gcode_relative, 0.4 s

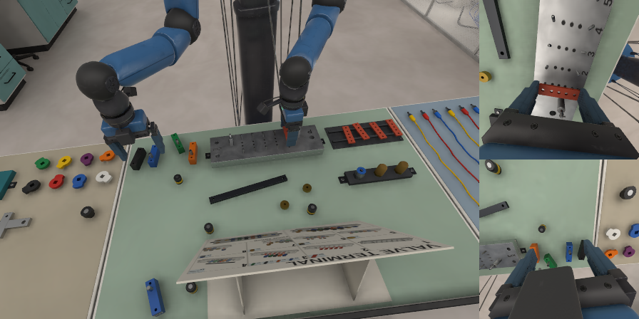R 450 -452 162, 0 0 -100, 0 -100 0, 94. L 405 -20 68, 0 0 -100, -100 8 0, 75. Base. Camera 913 -233 659, -60 5 -80, 19 98 -7

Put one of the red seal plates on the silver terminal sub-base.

T2 G91 G1 X-0.2 Y-0.4 Z-9.8 A0.0 B0.0 C0.0 S64.0
